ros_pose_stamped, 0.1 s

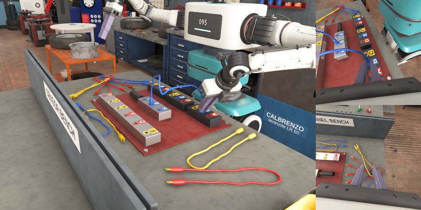R 433 -417 1136, 45 -4 -89, -9 -100 0, 30. L 279 185 942, -9 -61 -79, -99 17 -1, 14. Base. Camera 895 838 1342, -49 -77 -41, -85 53 1
right_pose: {position: {x: 0.4326, y: -0.4167, z: 1.1363}, orientation: {x: 0.972, y: -0.042, z: 0.231, w: 0.010}}
right_gripper: {position: 0.0301}
left_pose: {position: {x: 0.2788, y: 0.1853, z: 0.9425}, orientation: {x: 0.608, y: -0.724, z: 0.215, w: 0.244}}
left_gripper: {position: 0.0135}
base: {forward: 0.0000, left: 0.0000, turn_left: 0.000}

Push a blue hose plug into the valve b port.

right_pose: {position: {x: 0.4331, y: -0.4161, z: 1.1374}, orientation: {x: 0.972, y: -0.041, z: 0.231, w: 0.010}}
left_pose: {position: {x: 0.2788, y: 0.1852, z: 0.9445}, orientation: {x: 0.608, y: -0.726, z: 0.212, w: 0.241}}
left_gripper: {position: 0.0004}
base: {forward: -0.0001, left: 0.0001, turn_left: 0.000}
